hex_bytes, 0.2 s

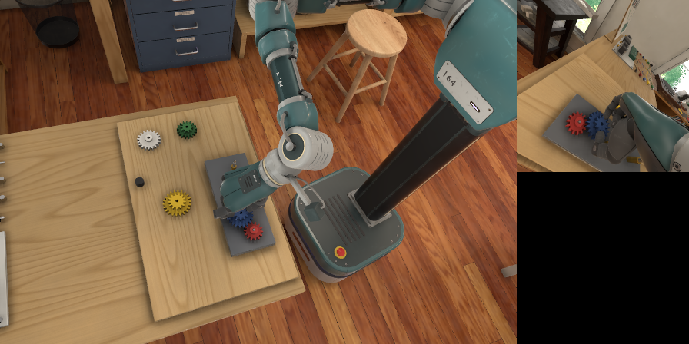R 60 725 283, 0 100 4, -94 1 -34, 14, tips 18 26 107, 17 66 108, 6 45 64, -10 43 56, -22 42 51. Base. Camera 771, 12 88 46, 99 -14 0

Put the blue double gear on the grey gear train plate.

80280B83C800800800FFF800800800800800800800800800800800800800800800800800800
